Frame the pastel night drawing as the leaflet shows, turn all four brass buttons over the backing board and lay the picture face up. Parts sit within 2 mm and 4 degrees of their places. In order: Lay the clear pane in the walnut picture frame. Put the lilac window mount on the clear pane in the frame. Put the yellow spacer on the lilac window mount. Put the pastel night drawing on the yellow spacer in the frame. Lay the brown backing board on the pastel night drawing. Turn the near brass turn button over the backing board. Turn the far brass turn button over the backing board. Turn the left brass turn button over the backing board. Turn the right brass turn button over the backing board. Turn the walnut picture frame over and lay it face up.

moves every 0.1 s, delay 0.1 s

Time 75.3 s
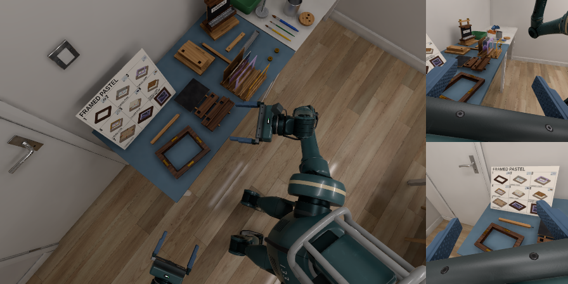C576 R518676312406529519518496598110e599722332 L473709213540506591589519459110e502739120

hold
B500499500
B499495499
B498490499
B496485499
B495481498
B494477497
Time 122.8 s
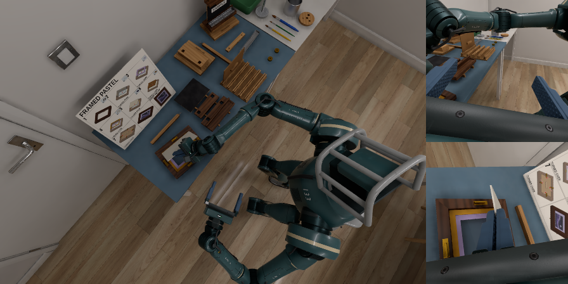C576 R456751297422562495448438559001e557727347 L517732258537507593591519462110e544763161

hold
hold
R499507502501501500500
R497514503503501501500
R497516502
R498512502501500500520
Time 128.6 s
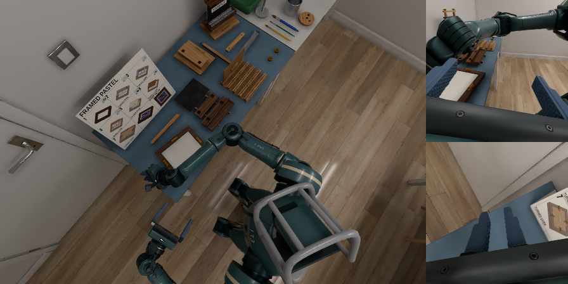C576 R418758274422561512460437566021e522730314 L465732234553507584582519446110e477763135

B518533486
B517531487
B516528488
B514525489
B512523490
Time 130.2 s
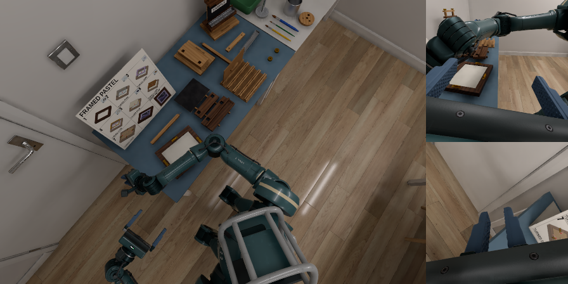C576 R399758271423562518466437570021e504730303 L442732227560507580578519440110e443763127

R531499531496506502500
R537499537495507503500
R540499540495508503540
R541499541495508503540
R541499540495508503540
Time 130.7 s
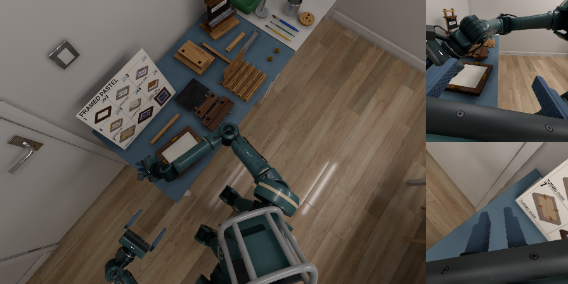C576 R415757287423559522477441577025e521733317 L442732227560507580578519440110e443763126

R542499541495508503540e549500522
R542499541495508503500e551497519
R541499541494508503500
R541499541494508503500
R541499541495508503500
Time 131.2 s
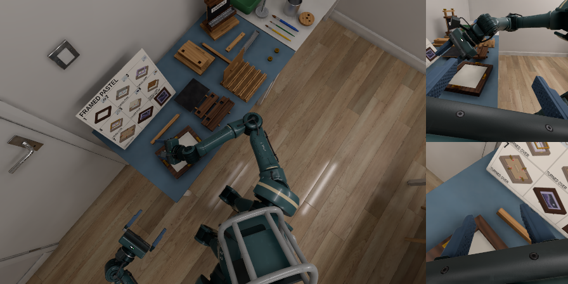C576 R437757309423557528492448585070e547734328 L442732227560507580578519440110e443763126

R541499541495508503500
R541499541495508503500
R541499541495508503500
R541499540495508503500
R541498540495507503500
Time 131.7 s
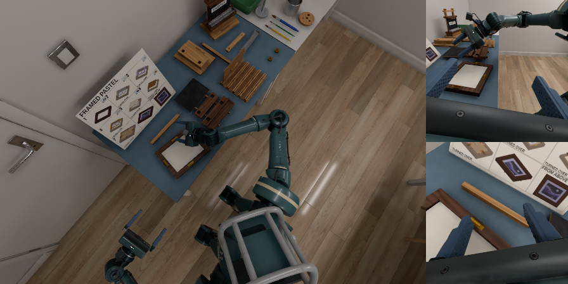C576 R459756331424555533508456590074e575731329 L442732227560507580578519440110e443763126

R541499541495507503500
R541498542495508504500
R540498541495508505500
R541498541495508505500
R542499541495508504500
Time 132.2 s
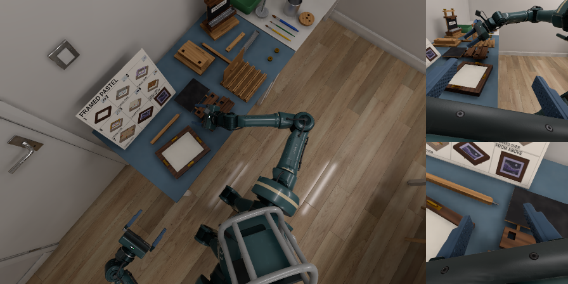C576 R481756352425553538523466591074e597723323 L442732227560507580578519440110e443763126

R541499541495507504500
R541499541495507505500e521491487
R542498543496508505500
R542498542496508505500
R542499542495508505500
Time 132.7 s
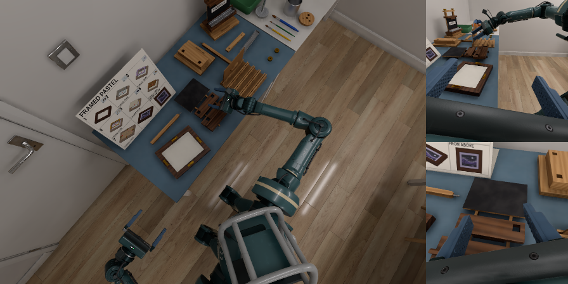C576 R502755374425550544537477590074e610717315 L442732227560507580578519440110e443763127

R542499542495508505500
R542499542495508504500
R542499541495507504500
R542500541495507505500
R542500541495508505500
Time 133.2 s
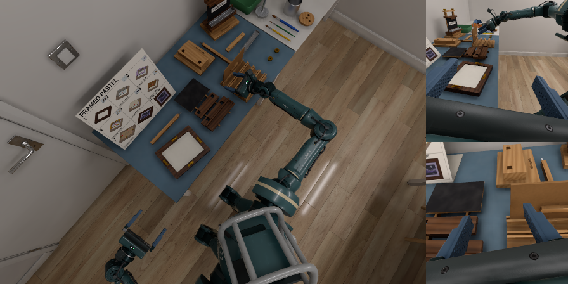C576 R524754395427548549550490586074e613716312 L442732227560507580578519440110e443763127

R538502540496507504500
R522510536497505503500
R504519531498504502500
R492521522
R490517512
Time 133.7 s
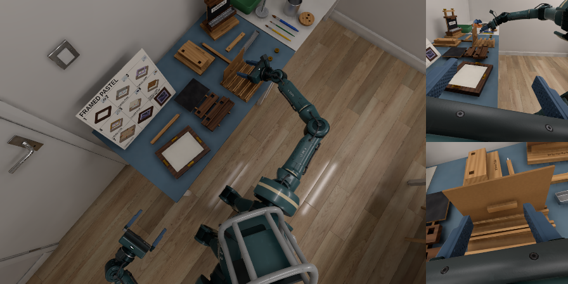C576 R538758415428546552559500581074e607720317 L442732227560507580578519440110e443763126

R494509505
hold
hold
hold
R497504501
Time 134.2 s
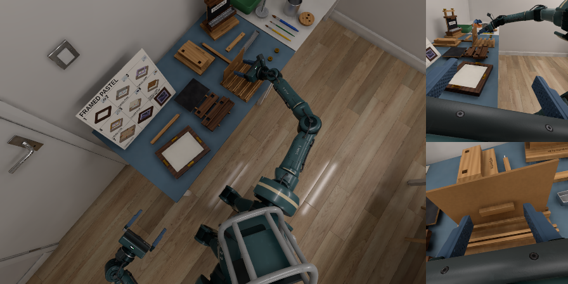C576 R536762418429546553560500580074e602721320 L442732227560507580578519440110e443763127

R494509503499501499500
R491513506
R490513507
R491511506
R493507505
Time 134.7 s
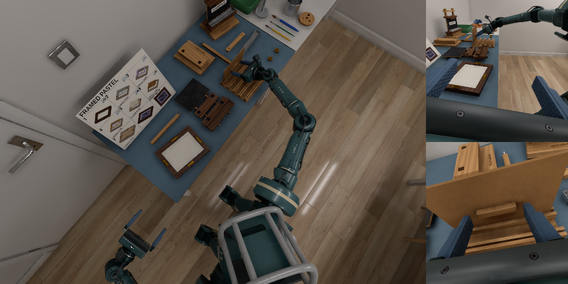C576 R532767420430547553560500580074e598723323 L442732227560507580578519440110e443763127

R496503503
hold
hold
R500500500500500500493
hold
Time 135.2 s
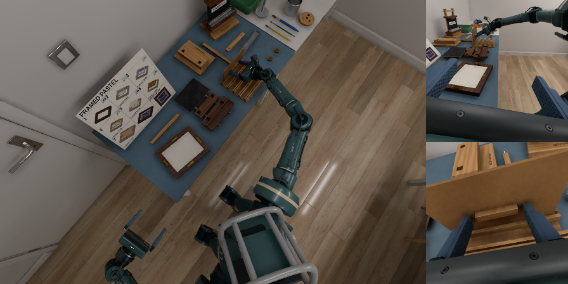C576 R530768421430547553560500580073e595724324 L442732227560507580578519440110e443763127

R500500500500500500493
hold
R500500500500500500493
hold
hold
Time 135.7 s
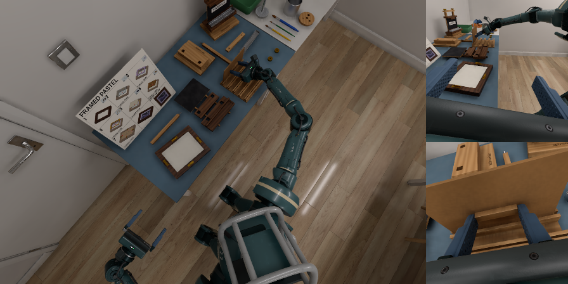C576 R530768421430547553560500580059e595724324 L442732227560507580578519440110e443763127

hold
R500500500500500500493
R500500500500500500504
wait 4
R500491500
R500480500
R500468500
R498462499
R493460492499500499500
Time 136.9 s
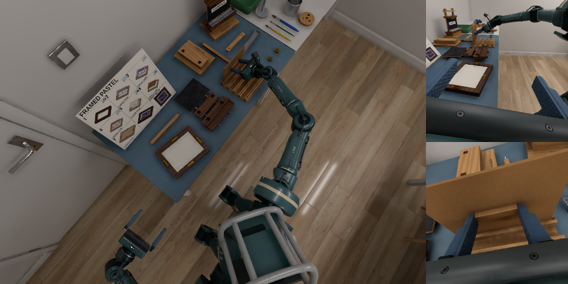C576 R530761421430548553560500580059e596722323 L442732227560507580578519440110e443763127

R486464482497500497500
R478476469494500494500
R472489459491501491500
R469499454490501490500
R468502453490502490500
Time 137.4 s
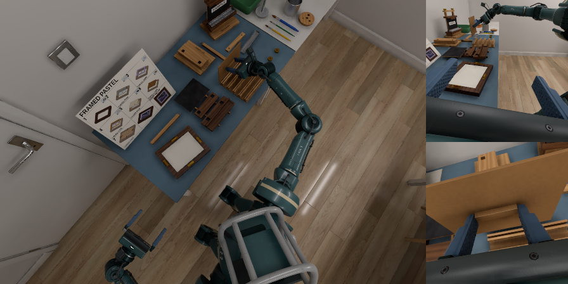C576 R521747407437560549561501579059e601720321 L442732227560507580578519440110e443763127

R468503452490502490500
R468503452490501490500
R469503452490501490500
R469503452489501490500e478493510 Le500500501
R469502452489502490500
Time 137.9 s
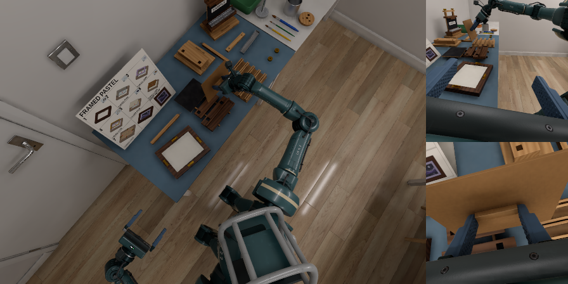C576 R506748384450577539564502577059e597719323 L442732227560507580578519440110e443763127

R468501451490502489500
R469504451490501489500
R469503451489501490500
R469502451489501490500
R469502451490501489500e456489506
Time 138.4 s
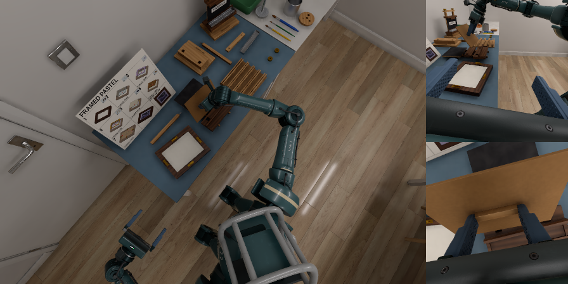C576 R490749359467591525567504574059e580715329 L442732227560507580578519440110e443763127

R469503451489501488500
R471505453488502488500
R474510455487502487500
R478514461487502487500
R483517469487502486500
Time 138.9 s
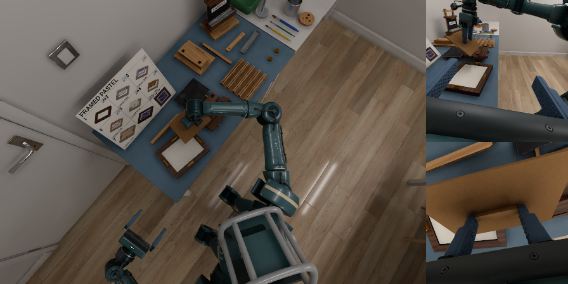C576 R475751334488599507570503572059e555711330 L442732227560507580578519440110e443763127

R488520475486502486500
R491522478486502486500
R492523479487502486500
R491522480487502486500
R491522481487502487500
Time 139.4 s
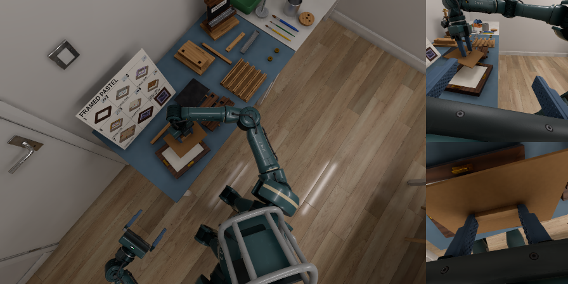C576 R468762320514597482573502568059e535715326 L442732227560507580578519440110e443763127

R491522480489502488500
R491520481492502491500
R490517483495501495500
R491512487
R495507493
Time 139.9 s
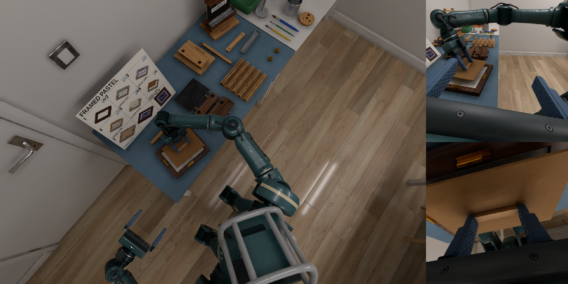C576 R463773310531588465575500566059e521723318 L442732227560507580578519440110e443763127

hold
hold
hold
R501502497500499499500
R502505494500498499500
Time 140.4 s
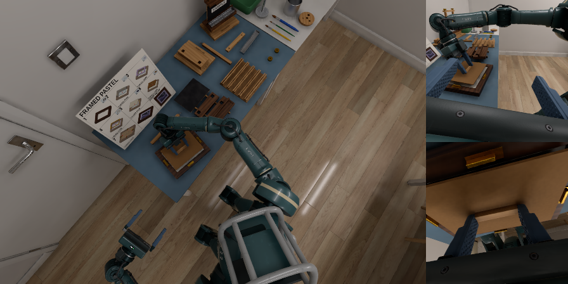C576 R462774308531588464575500566059e520724317 L442732227560507580578519440110e443763127

R502507495
R501506499
R500506500
R500505500500500500515
R500503500
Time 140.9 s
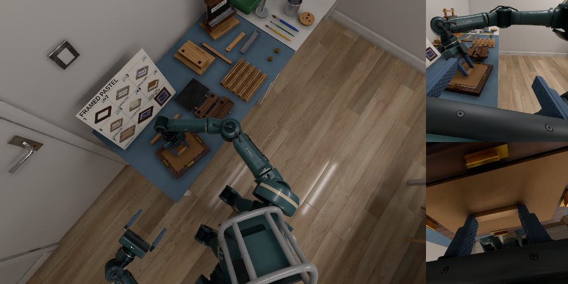C576 R462777307532588465574500567059e520725317 L442732227560507580578519440110e443763127

hold
hold
hold
hold
R500493500
R501486499500498500493
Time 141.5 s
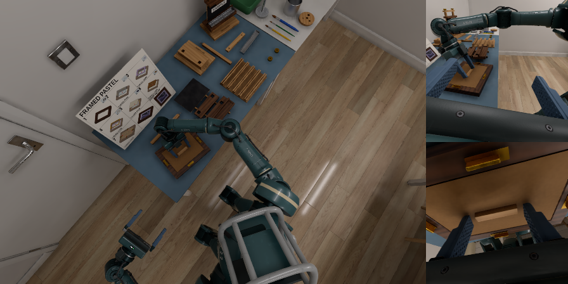C576 R462778307532588465574500567074e519725317 L442732227560507580578519440110e443763127

R504485496500488504500
R508491493500475509493
R512496490500464513500
R514500487500458515493e519492511
R514501486500455517500
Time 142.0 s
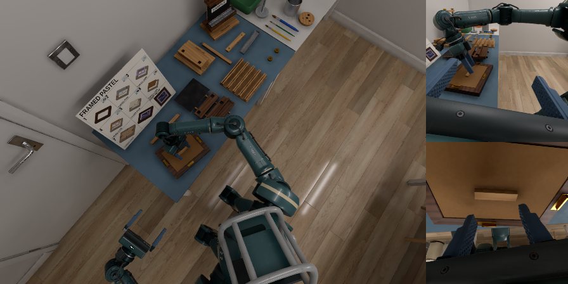C576 R466773303531593478542507590057e523722320 L442732227560507580578519440110e443763127

R513501486500455517493
R512501485500455517500
R512501485501456516493
R511501486501461515500
R509500488500467512493
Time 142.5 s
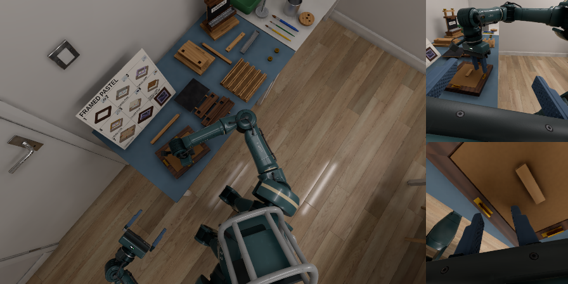C576 R473774296511599498461506592041e535720326 L442732227560507580578519440110e443763127

R506500491500475508500
R504500493500483506493
R502500496500491503500
R501500499499497501493
hold
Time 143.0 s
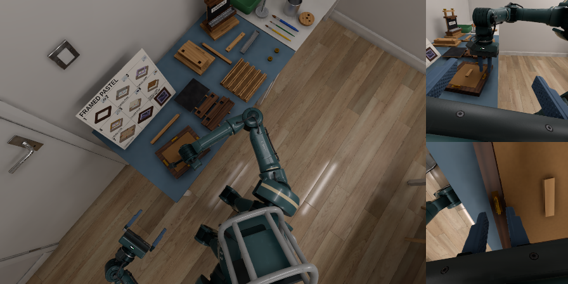C576 R475774293500600501432499574022e542721328 L442732227560507580578519440110e443763127

R500500500500501500496
R500500500
hold
R500501500
R500506501
R499511502
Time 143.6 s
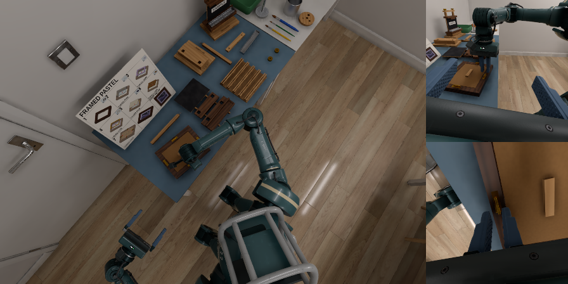C576 R475774293500600500433500574016e542721328 L442732227560507580578519440110e443763127

R499512502500501499500
R499510501
R500506500
hold
hold
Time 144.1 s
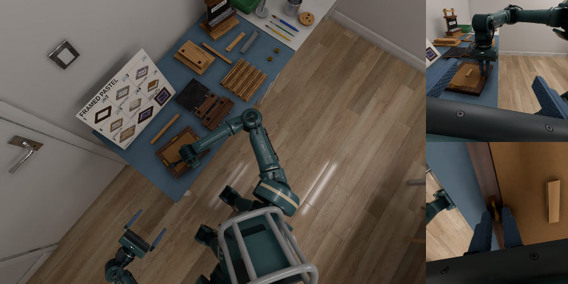C576 R475779293501600500434500575016e542723328 L442732227560507580578519440110e443763127

R500500500500500500484
hold
hold
hold
R500500500500501500500
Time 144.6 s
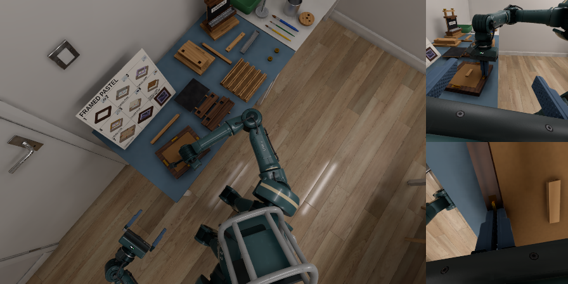C576 R475779293501600500433500575003e542723328 L442732227560507580578519440110e443763127

R500501500500508500500
R500502500500517500500
R500502500500532500500
R500502500500544500500e500498500
R500502500500549499500
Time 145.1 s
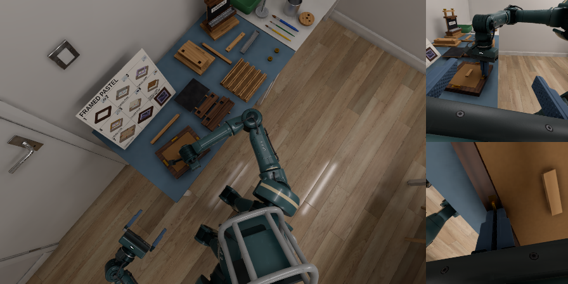C576 R475779293500600501453500588003e542724328 L442732227560507580578519440110e443763127

R499502501500551499500
R499502501500551499500
R500502501500551499500
R500502501500551499500
R500502501500548499500
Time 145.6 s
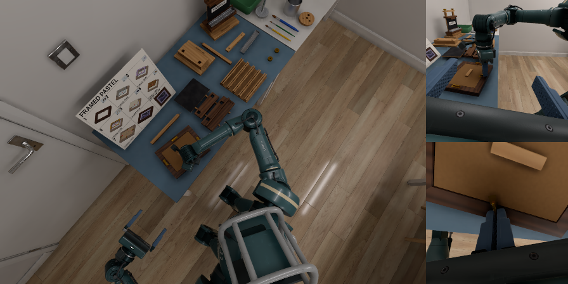C576 R475779293500600501538500592003e542724328 L442732227560507580578519440110e443763127

R500502502500531499500
R501502502500513499500
hold
hold
R501502501500501500513
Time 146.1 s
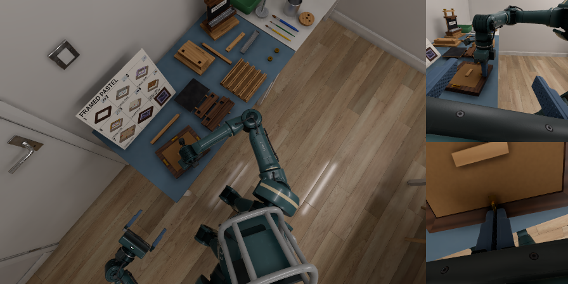C576 R475779293500600501575500566003e542724328 L442732227560507580578519440110e443763127

hold
R500502501
hold
R499499500
R500492500
